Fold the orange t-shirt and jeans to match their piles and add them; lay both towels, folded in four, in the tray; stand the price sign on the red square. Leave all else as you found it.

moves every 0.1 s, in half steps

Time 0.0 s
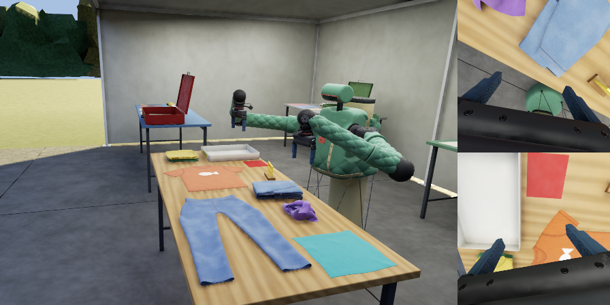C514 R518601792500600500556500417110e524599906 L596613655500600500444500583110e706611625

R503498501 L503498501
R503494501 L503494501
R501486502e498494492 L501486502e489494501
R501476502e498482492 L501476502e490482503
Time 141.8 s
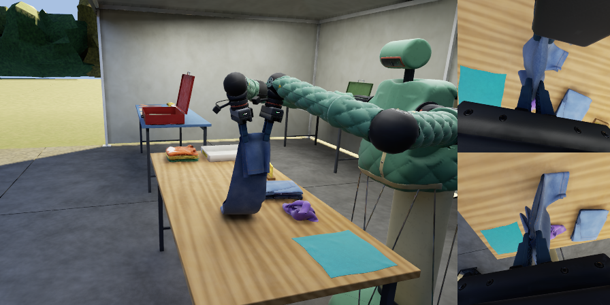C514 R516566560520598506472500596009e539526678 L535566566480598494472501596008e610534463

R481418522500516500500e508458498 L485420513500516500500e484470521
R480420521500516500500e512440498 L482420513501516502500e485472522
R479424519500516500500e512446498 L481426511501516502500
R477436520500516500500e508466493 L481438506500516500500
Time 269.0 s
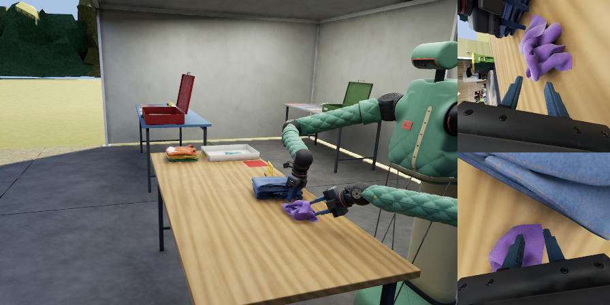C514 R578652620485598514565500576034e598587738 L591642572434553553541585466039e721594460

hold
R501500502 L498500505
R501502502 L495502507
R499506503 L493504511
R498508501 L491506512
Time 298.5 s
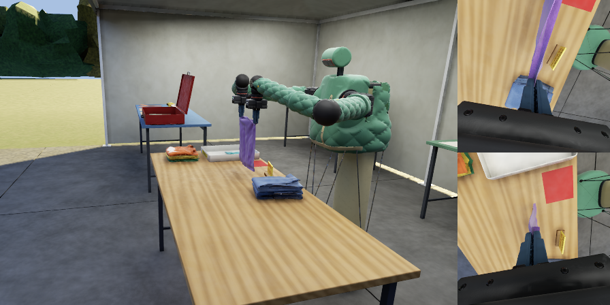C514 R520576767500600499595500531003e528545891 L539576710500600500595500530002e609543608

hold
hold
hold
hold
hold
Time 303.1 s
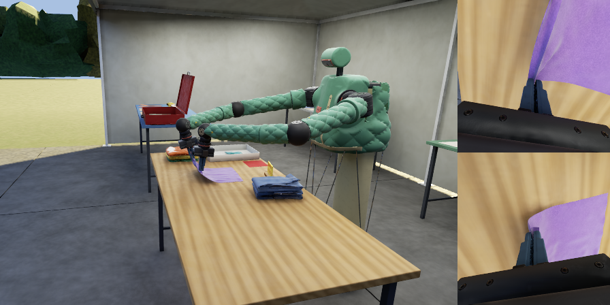C514 R446641744526596507592473530003e518571834 L464641686489599497595512530002e585571633

R475540496502500496500 L479538491497500506500
R478540498502500496500 L490542494497500506500
R482540496504500495500 L498544497497500506500
R487536498504500495500 L502542495497500506500
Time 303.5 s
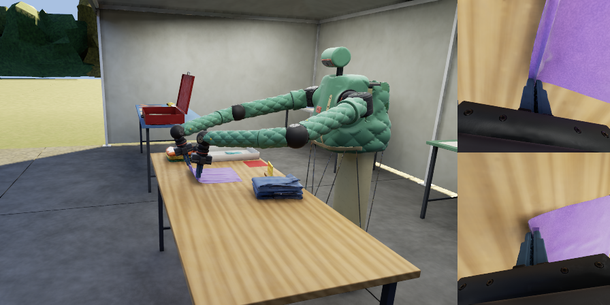C514 R441650742530595509590469529003e519575821 L461651685484599495594516530002e584576635

R493532499502500496500 L502536495497500506500
R497524502501500497500 L502530496498500505500
R499516503502500499500 L503520498
R501504506502500499500 L503510498
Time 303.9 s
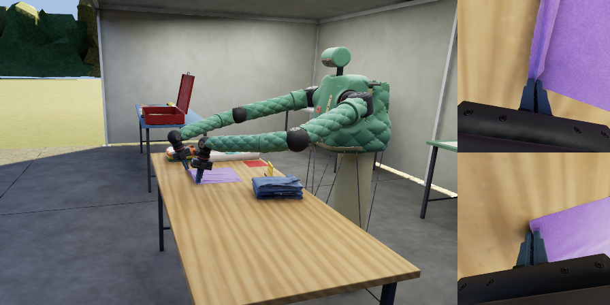C514 R439656741533594510590466528003e520577813 L460657685480598495593520529003e585579635

R503502505 L502510496
L502510496497498499500
hold
hold
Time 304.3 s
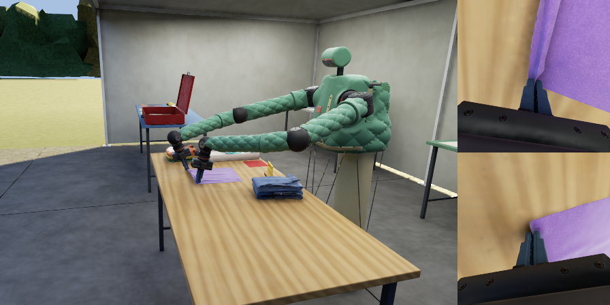C514 R439656741533594510589465528003e521578812 L460657685480598494593521530003e585579635

R502500503499500503514 L500508496500500496514
R499498503500500504510 L497508495501500493500
R498498504500500504500 L494508494501500490500
R498498501498500505506 L493506495502500487519
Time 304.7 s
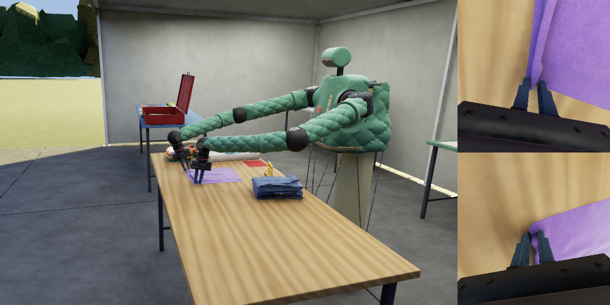C514 R438657741531594510590467528013e521578813 L460658684484599495594516530017e584580637

R500496500497500506500 L493496499503500489500e469500543
R500494500497500506510 L495496498503500489504
R501494502498500505500 L496494498501500493500
R501496502 L498494501500500496500
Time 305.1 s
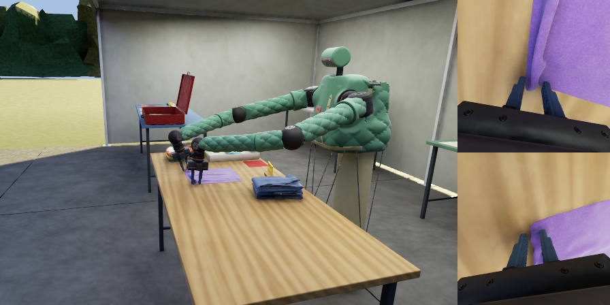C514 R437657741527596508591472529023e520577816 L458658684493600497595508530030e580579642

hold
hold
hold
R493494499498500505500 L499488498502500499500
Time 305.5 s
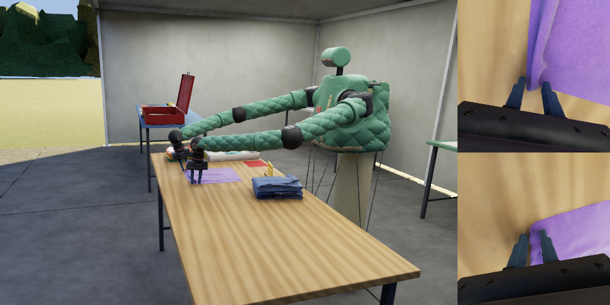C514 R437657741527596508592472529023e520577816 L457658684493600497595507530030e580578642

R481494495497500511500 L495476498502500496500
R474490491496500514500 L492464498502500492500
R474488491494500517500 L493460499502500492500
R482482496494500517500 L497458499502500495500
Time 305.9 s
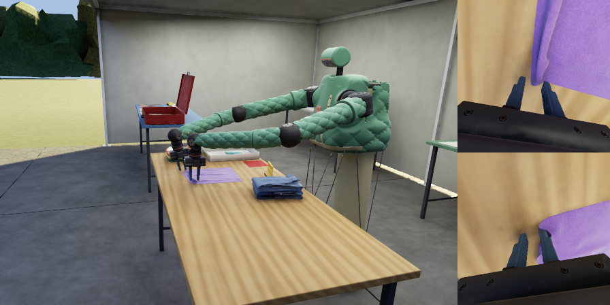C514 R431656739517598505594482530023e520576816 L456652683498600500595502530030e577576645

R494474501496500514500 L502460499500500496500
R503460501497500511500 L504460500
R505452504498500508500 L507464501
R506448503498500508500 L508464498
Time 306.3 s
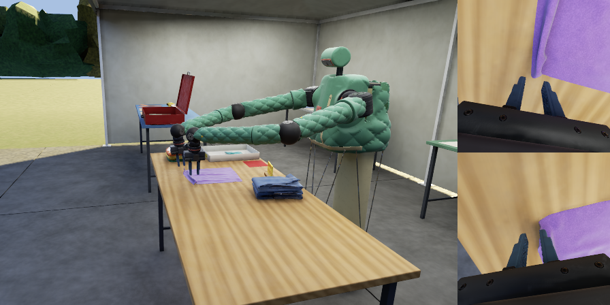C514 R431648739509600503595491530023e518572825 L456644683500600500595500530030e577572644

R506448503497500506503 L508466498500500500503e491488512
R506454503498500504500 L510466497
R508458507499500503507 L510464497500500500506
R511460507 L512468498
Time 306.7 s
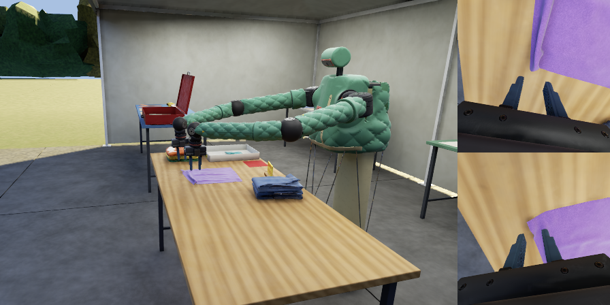C514 R432639740504600501595495530030e517568832 L457637682500600500595500530036e578568641

R513462511499500503504 L517468497
R519464512 L517466497
R521462513498500501505 L517466497500500500505
R523462517 L521468497
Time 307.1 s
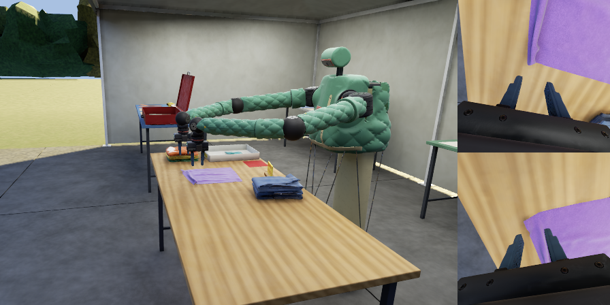C514 R435631743503600501595497530039e517564839 L461630681500600500595500530041e580566637

R526464517499500503503 L523468496500500500503
R527464519 L523468496
R530466520500500500504 L525470495500500500503
R533468522500500500500 L527470494e502494496
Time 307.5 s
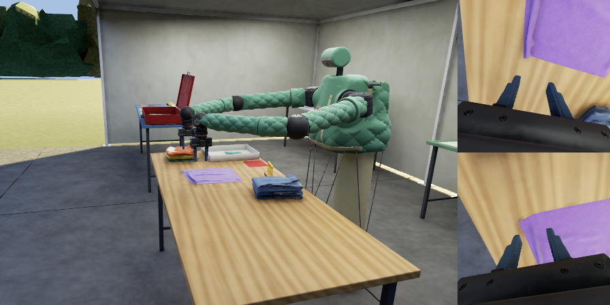C514 R440624747501600500595499530046e517561848 L465624680500600499595500530047e584564632

R534470524498500501503 L527470499e502492496
R532472523 L526472497e502492496
R530476520500500500500 L523478496502500499503e502502499
R524480514 L519482496
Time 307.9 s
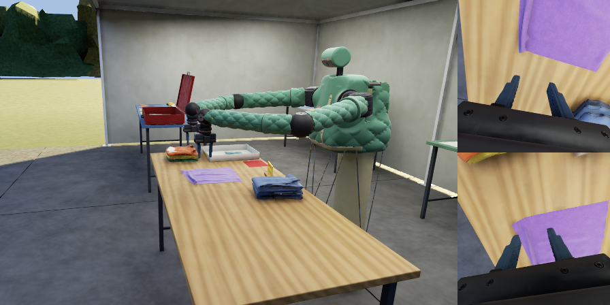C514 R447618752500600500595500530049e518559858 L471618680500600500595500530050e587561628

R516488512 L514490497
R509494504500500500500 L509492500
hold
R503496501
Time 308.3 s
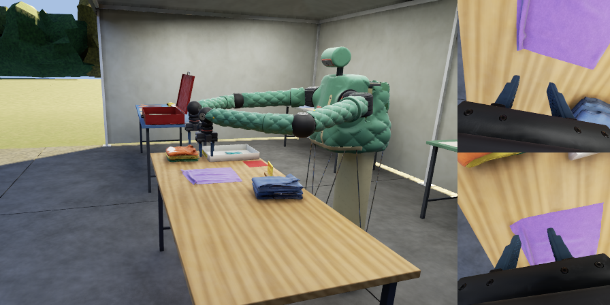C514 R449617753500600500595500530049e519559860 L472617679500600500595500530050e588560626

hold
hold
hold
R503496501
hold
R503496501 L503496501
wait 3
L496506505
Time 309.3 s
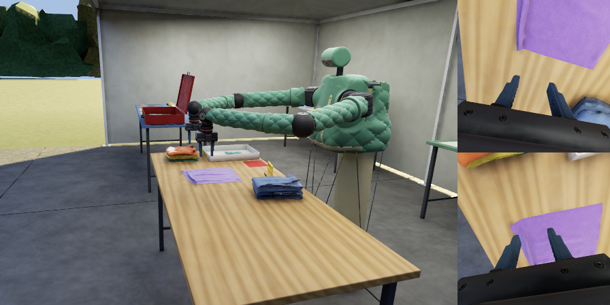C514 R449617753500600500595500530049e519558860 L472617680500600500595500530050e588560626

L486518508500500500494
L478530515
L472538516498500501491
L471542518
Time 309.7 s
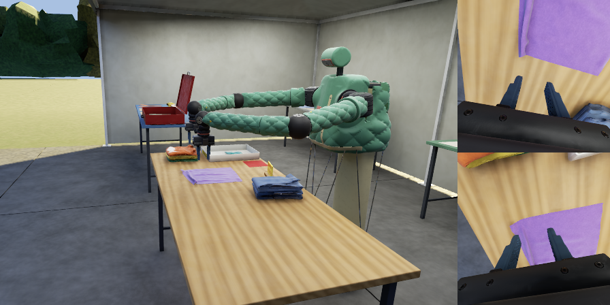C514 R449617753500600500595500530049e519558860 L468622682501600500595499530041e584564632

L474544515500500500496
L478546515e468528550
L482546513499500503497e471526546
L482546513e472530548
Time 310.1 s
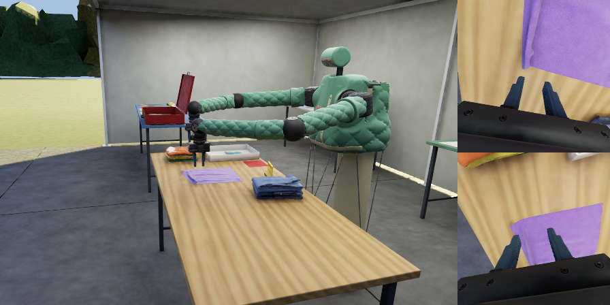C514 R449617753500600500595500530049e519558860 L462635686501600500595500530034e580568638

L484546509501500502496e474534547
L489548509e477534545
L494548506e479528540
L496548505e481532540
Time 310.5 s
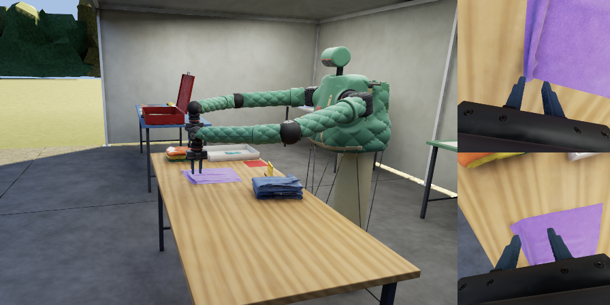C514 R449617754500600500595500530049e519558860 L458646687500600500595500530030e577573643

L498546504e481534540
L500544504
L501540502
L500530500
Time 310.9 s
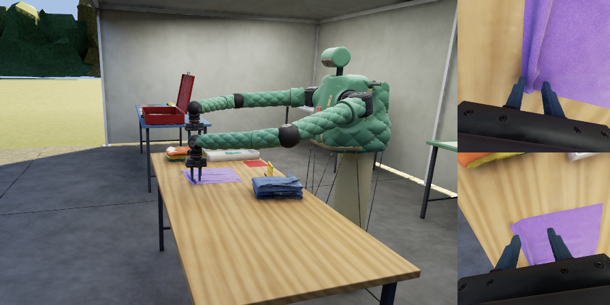C514 R449617754500600500595500530049e519559861 L457656688500600500595500530030e576578647

L503520501
L503508501
hold
hold
